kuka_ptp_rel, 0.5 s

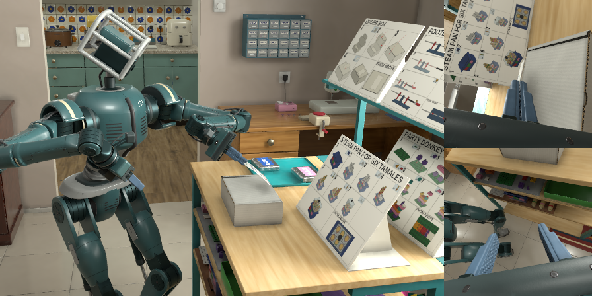R joints 84 70 -71 109 -54 78 -46, 405 -208 189, -5 67 -74, 99 -5 -11, 62. L joints 76 44 -76 130 -158 104 15, 503 185 179, 84 24 -48, -35 -42 -83, 0. Torso joints 360. Base. Camera 1499 -1056 739, -63 71 -31, 75 67 2

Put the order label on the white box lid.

R: PTP_REL {A1 -0.05, A2 0.02, A3 -0.03, A4 0.02, A5 -0.02, A6 -0.05, A7 -0.05}
L: PTP_REL {A1 4.25, A2 -1.44, A3 -12.90, A4 0.32, A5 -1.90, A6 -0.69, A7 10.35}
L: GRIP(0.0)
